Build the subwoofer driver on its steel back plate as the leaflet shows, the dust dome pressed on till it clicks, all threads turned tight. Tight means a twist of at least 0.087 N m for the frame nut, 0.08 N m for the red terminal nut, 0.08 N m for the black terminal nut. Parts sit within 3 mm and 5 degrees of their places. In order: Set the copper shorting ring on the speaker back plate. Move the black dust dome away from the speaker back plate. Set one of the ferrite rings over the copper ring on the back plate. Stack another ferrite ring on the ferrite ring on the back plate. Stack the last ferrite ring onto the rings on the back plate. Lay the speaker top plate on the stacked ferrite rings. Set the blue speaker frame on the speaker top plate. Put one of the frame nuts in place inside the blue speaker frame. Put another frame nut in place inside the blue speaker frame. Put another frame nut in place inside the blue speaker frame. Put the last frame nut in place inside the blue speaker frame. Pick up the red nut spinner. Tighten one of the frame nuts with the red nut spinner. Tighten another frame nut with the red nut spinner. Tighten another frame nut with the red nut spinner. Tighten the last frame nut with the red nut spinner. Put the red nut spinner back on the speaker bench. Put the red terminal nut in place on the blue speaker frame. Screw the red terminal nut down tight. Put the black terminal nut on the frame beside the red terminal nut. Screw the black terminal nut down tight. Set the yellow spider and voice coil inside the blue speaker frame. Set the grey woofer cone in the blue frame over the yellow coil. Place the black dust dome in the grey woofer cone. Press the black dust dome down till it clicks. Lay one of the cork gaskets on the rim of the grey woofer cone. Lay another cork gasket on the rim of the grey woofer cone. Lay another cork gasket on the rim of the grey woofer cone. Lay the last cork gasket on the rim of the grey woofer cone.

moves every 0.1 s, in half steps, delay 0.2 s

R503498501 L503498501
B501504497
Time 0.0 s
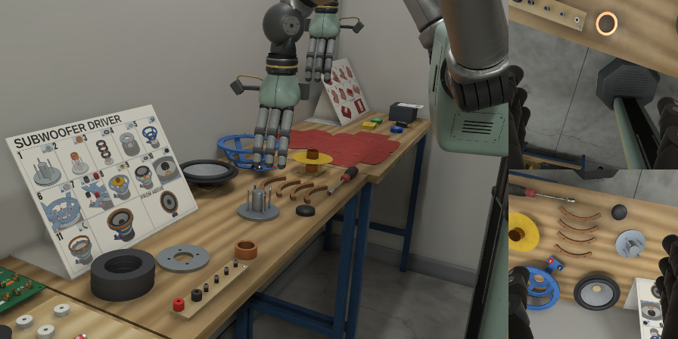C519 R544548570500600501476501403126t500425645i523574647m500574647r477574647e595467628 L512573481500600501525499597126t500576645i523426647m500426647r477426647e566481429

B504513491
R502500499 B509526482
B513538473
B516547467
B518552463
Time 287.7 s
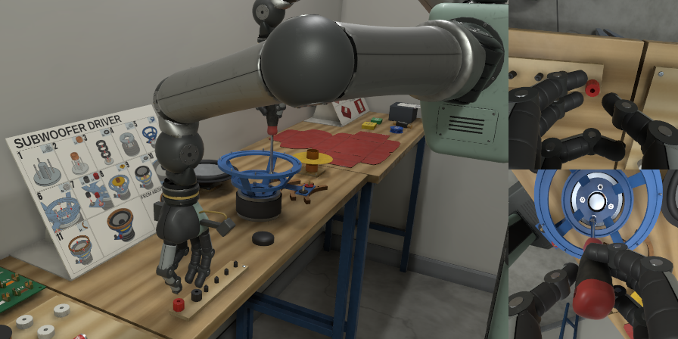C519 R513570549507600505433501574026t500477645i523502641m500521646r477504644e577464572 L472620434500600500453500412018t500518645i523485647m500483646r477520608e516520383

R506502500
hold
hold
hold
hold
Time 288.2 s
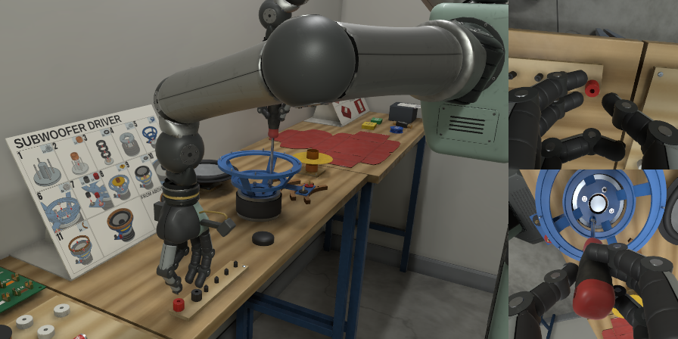C519 R514571549504600506425499566026t500477645i523502641m500521646r477504644e578463571 L472620434500600500453500412018t500518645i523485647m500483646r477520608e516520383

hold
R502500499498508501500
R500504500498546501500
R501506502500588500500
R501504504499608498500
R501500502499612498500
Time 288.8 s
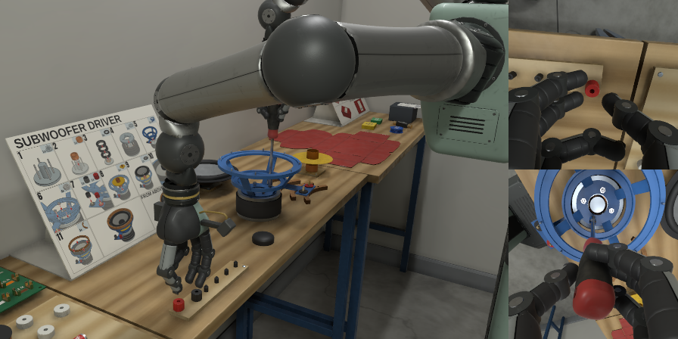C519 R513572549505600504443499582026t500477645i523502641m500521646r477504644e576467575 L472620434500600500453500412018t500518645i523485647m500483646r477520608e516520383

R503500503502610499500
R503500503502610499500
R503500503500612500500
R503502503500612500500e497530535
R504502505500612500500
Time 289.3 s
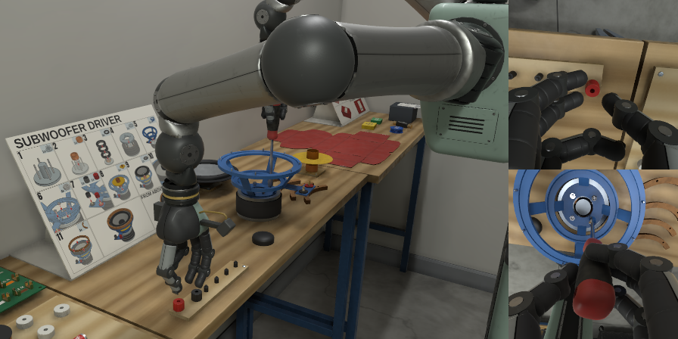C519 R513572549507600498544499590026t500477645i523502641m500521646r477504644e574475586 L472620434500600500453500412018t500518645i523485647m500483646r477520608e516520383

R504498505500612500500
R505498503499612498500
R505498503499612498500e499526523
R505498503502612499500
R507498502502612499500e504508511
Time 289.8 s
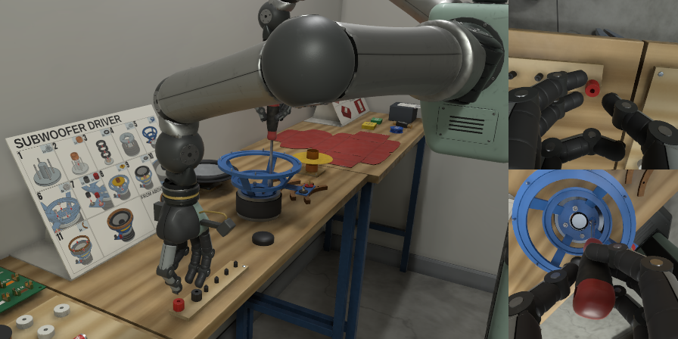C519 R513572549502600492600499505026t500477645i523502641m500521646r477504644e575483595 L472620434500600500453500412018t500518645i523485647m500483646r477520608e516520383

R507498502500610500500e504500507
R506498500500612500500e501500504
R504498501500612500500e499496496
R504498501500614500500e500488487
R506498500500612500500e497488484
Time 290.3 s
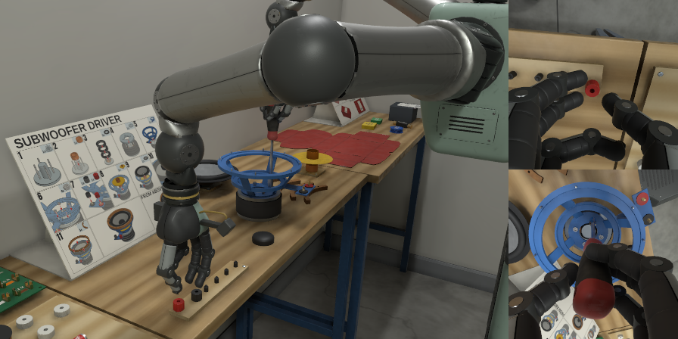C519 R513572550495600495553499415026t500477645i523502641m500521646r477504644e576484598 L472620434500600500453500412018t500518645i523485647m500483646r477520608e516520383

R506498498500612500500e495484479
R506498498500610500500e490488478
R506498498500612500500e489488474
R504498499500612500500e489488472
R502498499500614500500e487490473
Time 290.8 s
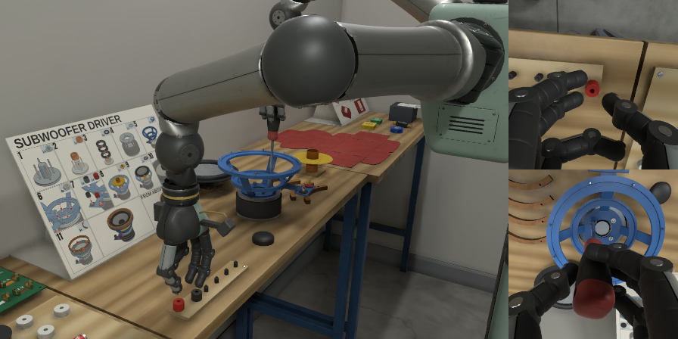C519 R514572549493600502452499412026t500477645i523502641m500521646r477504644e575480593 L472620434500600500453500412018t500518645i523485647m500483646r477520608e516520383

R502498499500612500500e485496475
R504496499500612500500e486498477
R504498499500612500500
R502496499500602500500
R502490499500564500500
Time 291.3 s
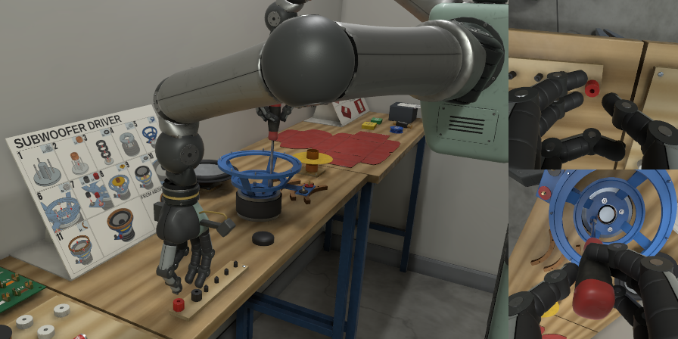C519 R514572549499600507400499500026t500477645i523502641m500521646r477504644e572479588 L472620434500600500453500412018t500518645i523485647m500483646r477520608e516520383

R503484501500514500500
R504488501500456500500
R507494502500410500500
R505496503499392503500e518480502
R504498505499390503500
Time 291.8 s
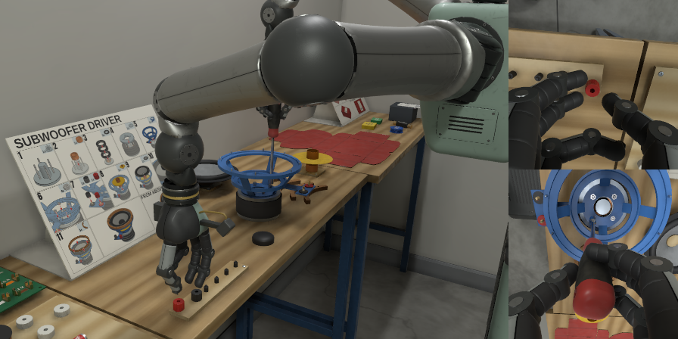C519 R514571549501600507401500514026t500477645i523502641m500521646r477504644e572479588 L472620434500600500453500412018t500518645i523485647m500483646r477520608e516520383

R504498505500388500500e518480502
R503498503500390500500
R501498504498388501500e517482501
R503498503500386500500
R501496502501388502500
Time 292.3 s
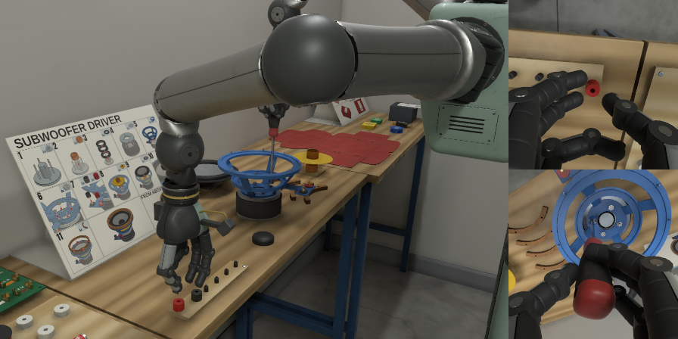C519 R514571550494600503438499421026t500477645i523502641m500521646r477504644e578473589 L472620434500600500453500412018t500518645i523485647m500483646r477520608e516520383

R501498502498388501500e511486494
R501498502500388500500
R501496502501390502500
R500496500499388503500e502484480
R500498500500388500500
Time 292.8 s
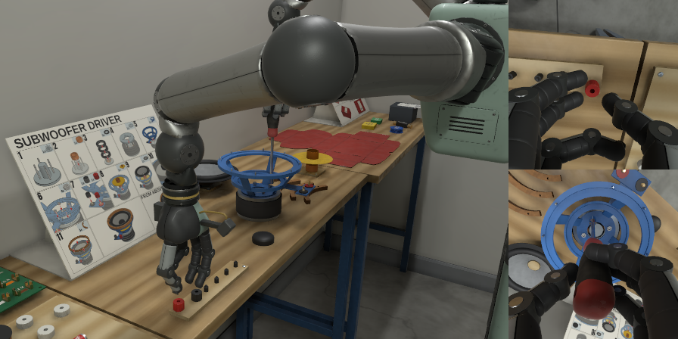C519 R513571550494600496539499408026t500477645i523502641m500521646r477504644e581469587 L472620434500600500453500412018t500518645i523485647m500483646r477520608e516520383

R500498500501390502500
R502498499501390502500e494484464
R502498499500388500500
R502496499500388500500e487494467
R502498499499388503500e485504482
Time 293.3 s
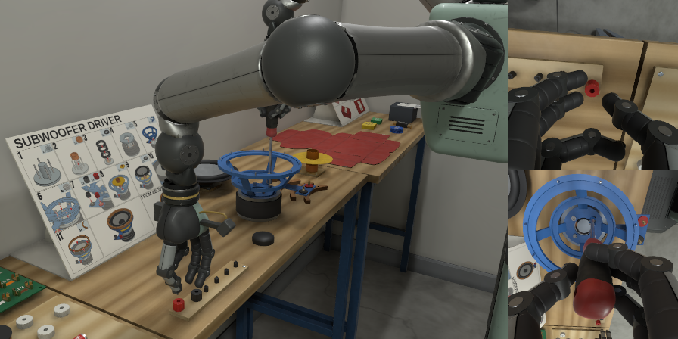C519 R513571550500600493599499489026t500477645i523502641m500521646r477504644e581464579 L472620434500600500453500412018t500518645i523485647m500483646r477520608e516520383

R502498499499388503500e484510489
R504498499500388500500e482512491
R506498498500386500500e480518496
R506498498501390502500e485512492
R506498498501388502500e489504485
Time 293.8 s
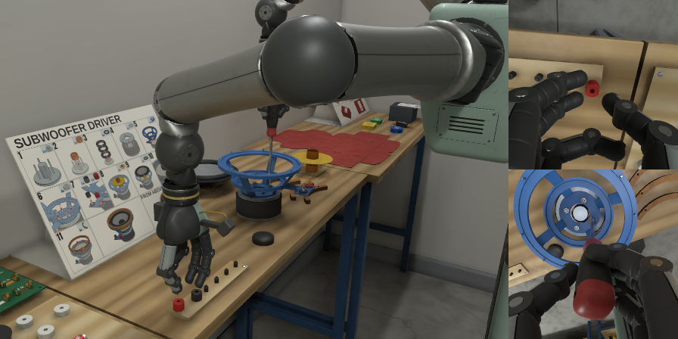C519 R513570549507600496557499582026t500477645i523502641m500521646r477504644e578466576 L472620434500600500453500412018t500518645i523485647m500483646r477520608e516520383

R506498498501390502500e493496479
R506498498500388500500e496496482
R506498500500388500500
R505498503500396500500
R505496503500436500500
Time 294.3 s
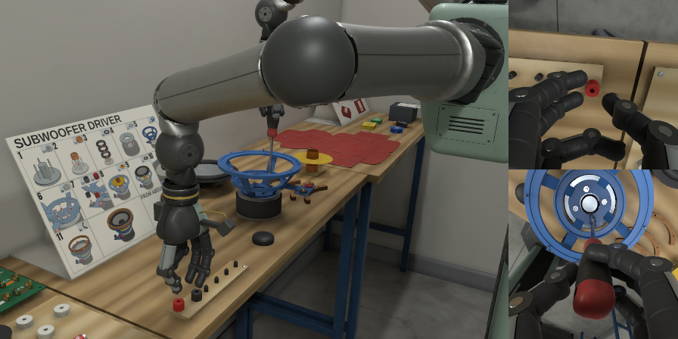C519 R513571548506600504456499590026t500477645i523502641m500521646r477504644e577464572 L472620434500600500453500412018t500518645i523485647m500483646r477520608e516520383

R504498501500478500500
hold
R503498501
hold
R504502501501500502500
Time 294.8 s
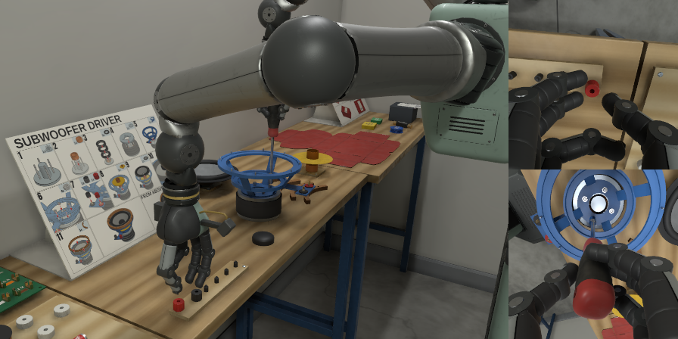C519 R514571549504600506425499566026t500477645i523502641m500521646r477504644e578462569 L472620434500600500453500412018t500518645i523485647m500483646r477520608e516520383

R504506501501508502500
R502508499500546500500
R500506500498588501500
R501504502500608500500
R501502504500612500500
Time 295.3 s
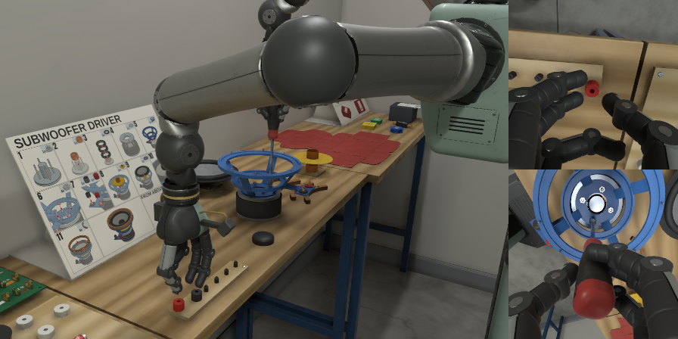C519 R513572548505600505443499582026t500477645i523502641m500521646r477504644e576465573 L472620434500600500453500412018t500518645i523485647m500483646r477520608e516520383

R503502501500612500500
R503502501500610500500
R501502504499612498500
R501502504499612498500
R502502506502610499500
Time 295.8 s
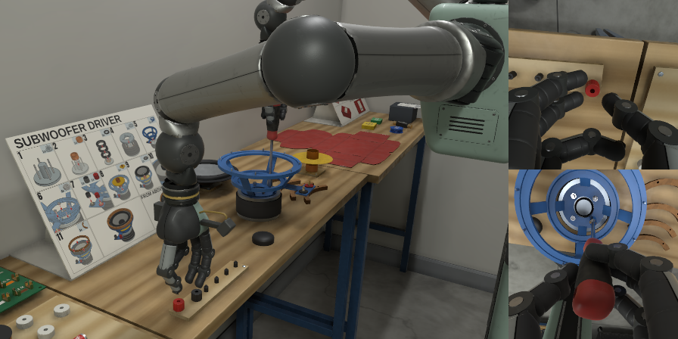C519 R513572549506600498544499590026t500477645i523502641m500521645r477504644e574474584 L472620434500600500453500412018t500518645i523485647m500483646r477520608e516520383

R504502505502610499500e498528532
R506502504500612500500
R506504504500612500500
R506504504500612500500
R505504503499612498500e500522519
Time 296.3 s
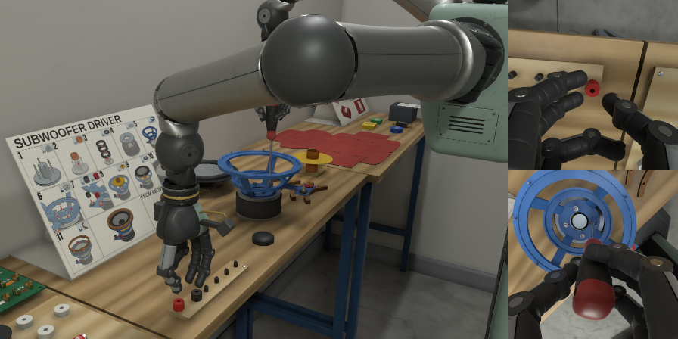C519 R512572549502600493600499506026t500477645i523502641m500521645r477504644e575482594 L472620434500600500453500412018t500518645i523485647m500483646r477520608e516520383

R507504502499612498500e501510510
R507504502502612499500e501502504
R506504500502610499500e499498498
R506502500500612500500e500494494
R506504500500610500500e500488487
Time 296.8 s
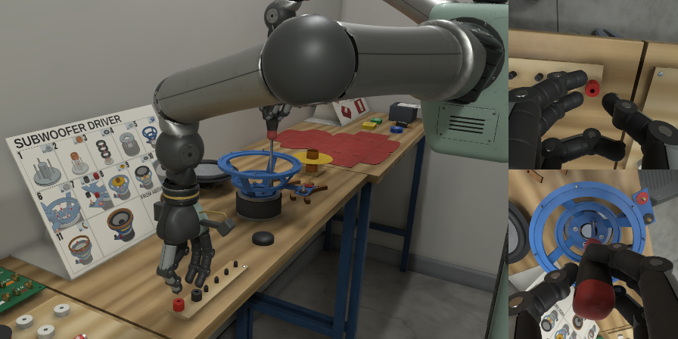C519 R513572550495600495554498416026t500477645i523502641m500521645r477504644e576484597 L472620434500600500453500412018t500518645i523485647m500483646r477520608e516520383

R506504500500608500500e493492485
R506502498500612500500e491490480
R506502498499612498500e488492477
R506502498499612498500e489488472
R505502496502608499500e487488473
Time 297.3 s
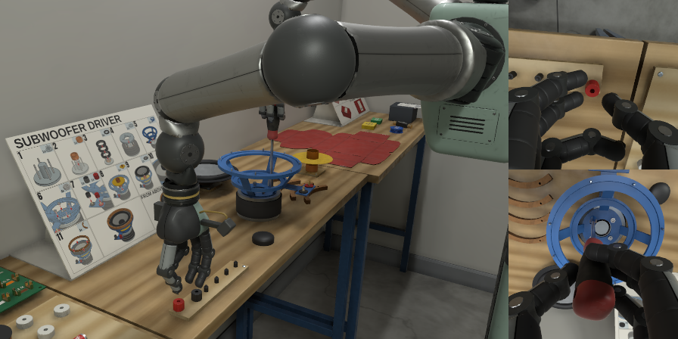C519 R513572550493600501452498412026t500478645i523502641m500521645r477504644e575481594 L472620434500600500453500412018t500518645i523485647m500483646r477520608e516520383

R505502496502610499500e486490471
R504502499500610500500
R504502499500612500500
R502502499500604500500
R502496499500562500500
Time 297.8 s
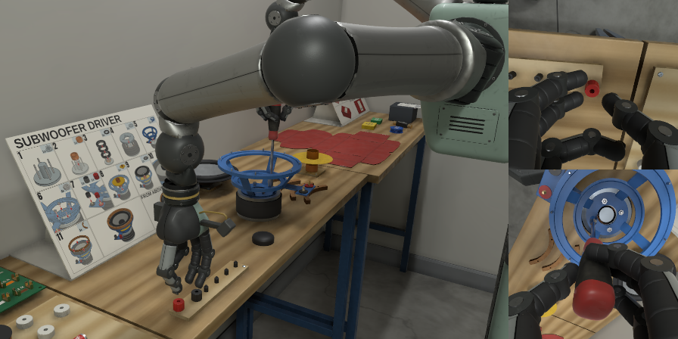C519 R514572549498600506400498499026t500477645i523502641m500521645r477504644e572481589 L472620434500600500453500412018t500518645i523485647m500483646r477520608e516520383

R504488499500514500500
R504488501500456500500
R505492503501410502500e511480496
R506496504501392502500e516476499
R503498503500390500500
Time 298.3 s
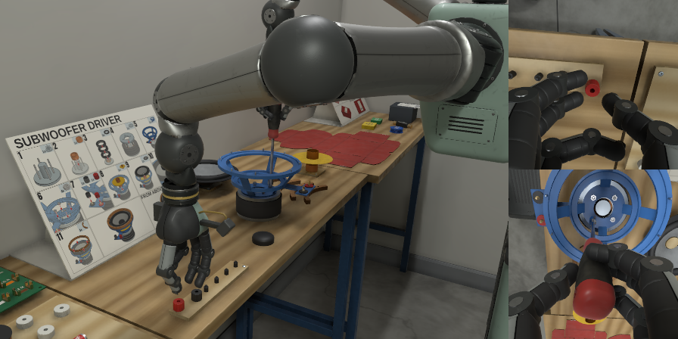C519 R514571549500600506401499513026t500477645i523502641m500521645r477504644e572480589 L472620434500600500453500412018t500518645i523485647m500483646r477520608e516520383

R501498504500388500500
R501498504498386501500e516484505
R501498504498388501500
R501498504501388502500e515482499
R501496502501390502500
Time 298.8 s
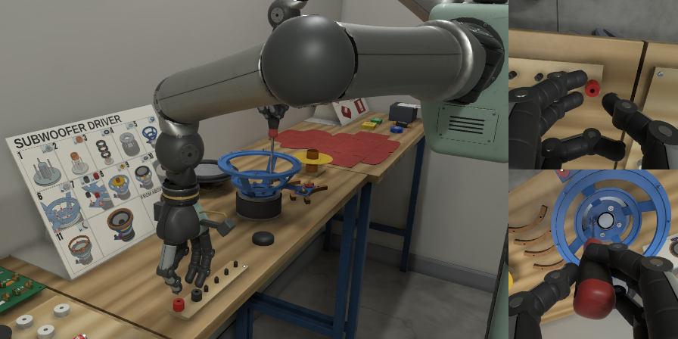C519 R514571550494600502440498420026t500477645i523502641m500521645r477504644e577475591 L472620434500600500453500412018t500518645i523485647m500483646r477520608e516520383

R501496502498388501500e510484492
R501498502498390501500
R501498502501390502500
R500498500501388502500e498482475
R499498498500388500500
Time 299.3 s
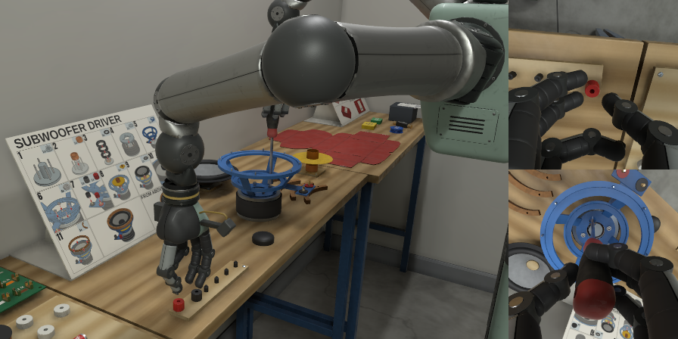C519 R513571550494600495540498408026t500477645i523502641m500521645r477504644e581471589 L472620434500600500453500412018t500518645i523485647m500483646r477520608e516520383

R499496498500386500500
R501498497501386502500e495482460
R502498499499388503500
R504496499501390502500
R504496499501388502500e483502476
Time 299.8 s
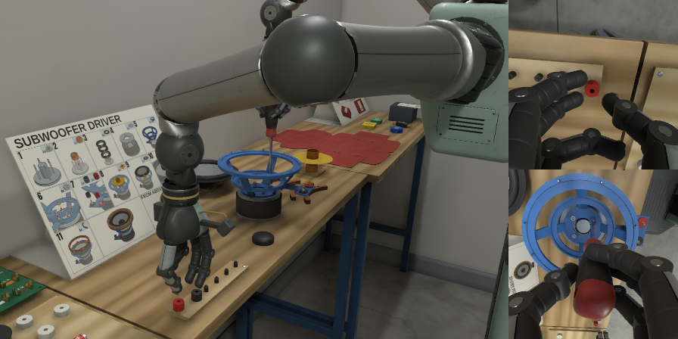C519 R512571549501600493600498491026t500477645i523502641m500521645r477504644e580465580 L472621434500600500453500412018t500518645i523485647m500483646r477520608e516520383

R503498497500390500500e479514494
R504500499500390500500e480516496
R504500499500388500500e484510491
R506498498500388500500e491500480
R508496497501386502500e494498481
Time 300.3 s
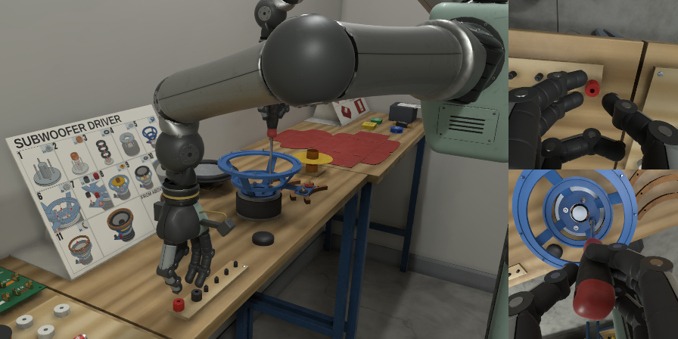C519 R512571549507600497558499582026t500477645i523502641m500521645r477504644e577466576 L472620434500600500453500412018t500518645i523485647m500483646r477520608e516520383

R508496499501390502500e497498484
R506498500500388500500e499494484
R505498503500388500500
R505498503500396500500
R505498503500436500500
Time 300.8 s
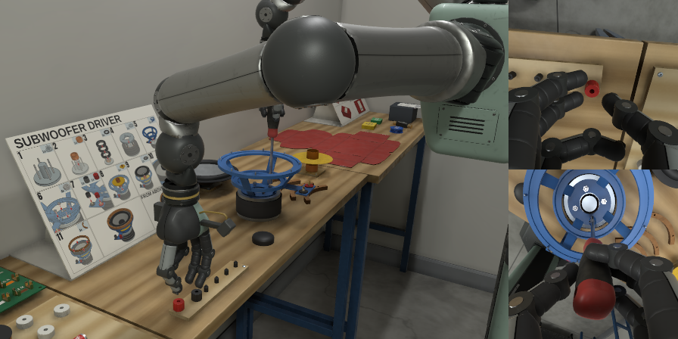C519 R513571548506600504456499590026t500477645i523502641m500521645r477504644e577464571 L472620434500600500453500412018t500518645i523485647m500483646r477520608e516520383

R504498501498478501500
hold
hold
R504502501502500499500
R504506499502508499500
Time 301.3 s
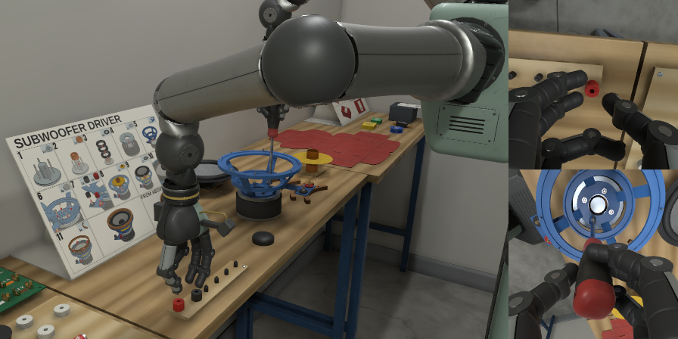C519 R514571549503600505425499566026t500477645i523502641m500521645r477504644e579462570 L472620434500600500453500412018t500518645i523485647m500483646r477520608e516520383

R502508499502548499500
R500506500500590500500
R499504504500608500500
R499502504500610500500
R501500504500610500500
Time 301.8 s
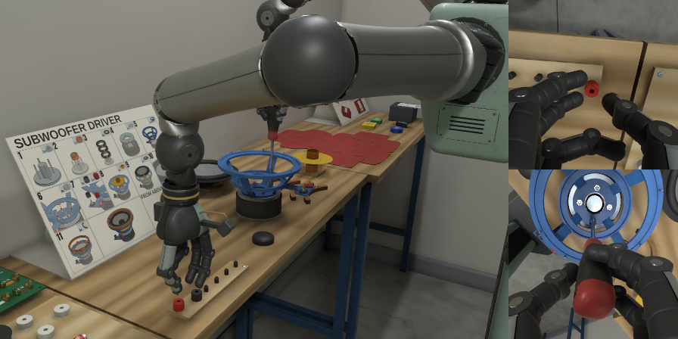C519 R513573548506600504462499592026t500477645i523502641m500521645r477504644e575467574 L472620434500600500453500412018t500518645i523485647m500483646r477520608e516520383

R503498503500612500500
R501498504500612500500
R501498504500610500500
R504500505502612499500e499528534
R506500504501612497500
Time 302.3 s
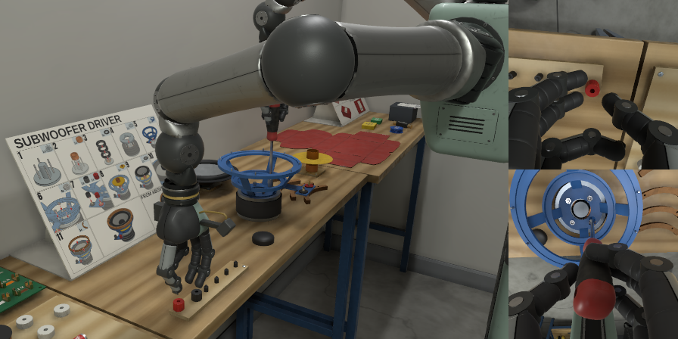C519 R512573549507600496561499579026t500478645i523502641m500521645r477504644e574476586 L472620434500600500453500412018t500518645i523485647m500483646r477520608e516520383

R506498504499610498500
R506500504500610500500
R506500504500610500500e505524528
R508500504502610499500
R507498502502612499500
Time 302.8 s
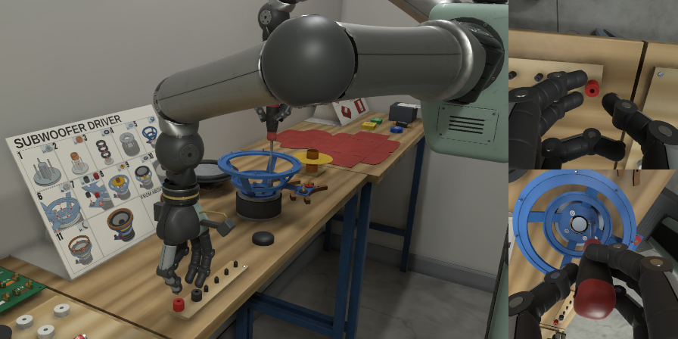C519 R513573550501600492599498485026t500478645i523502641m500521645r477504644e575483596 L472620434500600500453500412018t500518645i523485647m500483646r477520608e516520383

R506498500500612500500e503504508
R507498502500612500500e503496501
R506498500500610500500e501488491
R506498500500610500500e498488488
R506498498500610500500e496486482
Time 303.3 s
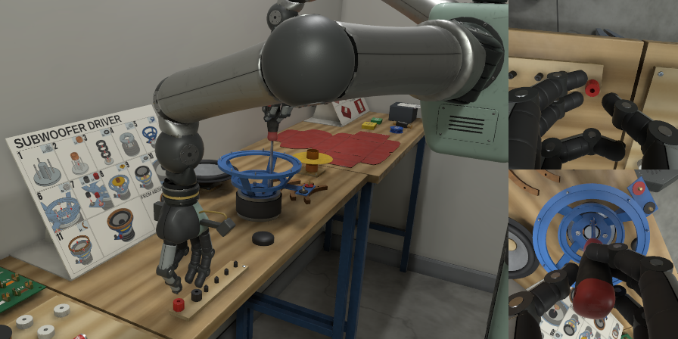C519 R514573550494600495535498406026t500478645i523502641m500522645r477504644e577484598 L472620434500600500453500412018t500518645i523485647m500483646r477520608e516520383

R505498496500612500500e492484477
R506498498500612500500e489486474
R506498498500612500500e490484472
R503498497500612500500e486490471
R503498497500612500500e485488469
